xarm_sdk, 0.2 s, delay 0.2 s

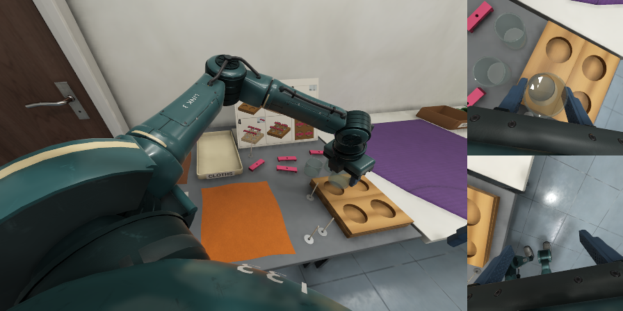R 521 -230 112, 0 0 -100, 0 -100 0, 110. L 570 61 99, 41 -16 -90, -36 -93 0, 59. Base. Head 46 40. Camera 89 61 463, 53 55 -64, 72 -70 0
right.set_servo_cartesian([521.0, -229.6, 112.0, 180.0, 0.0, 0.0])
right.set_gripper_position(850)
left.set_servo_cartesian([570.2, 61.2, 99.4, 179.9, -25.8, -20.8])
left.set_gripper_position(453)
base.move(0.0, 0.0, 0.0)
head.move(45.8, 40.1)

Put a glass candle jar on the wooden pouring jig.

right.set_servo_cartesian([520.9, -229.4, 112.4, 180.0, 0.0, 0.0])
left.set_servo_cartesian([570.4, 60.8, 79.6, 179.8, -26.0, -20.6])
left.set_gripper_position(415)
